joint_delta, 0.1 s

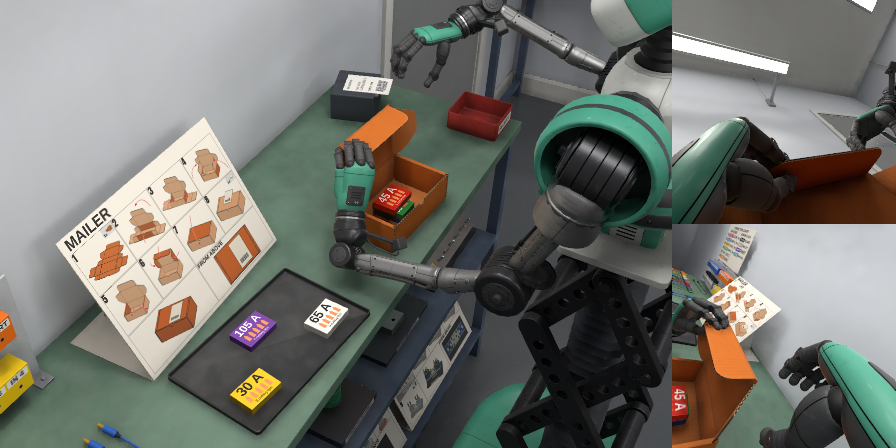R joints 23 40 -9 101 90 -63 -35, 509 -173 1120, 18 48 -86, 56 67 49, 58, tips 15 10 124, 21 83 125, 4 84 125, -13 84 122, -27 86 109. L joints 15 0 1 65 138 -80 -129, 505 64 1074, 56 -82 12, 22 0 -98, 0, tips 16 -42 123, 19 -55 125, 3 -53 126, -12 -51 122, -27 -49 109. Torso joints 391. Base. Camera -184 1241 2043, 41 -64 -65, -85 -53 -1

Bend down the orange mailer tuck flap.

R500500499501499500502490t500505500i500498500m500498500r500497500l500497500 L433515490624482614611501t502501500i501499500m505500500r499499500l500499500 B500500500
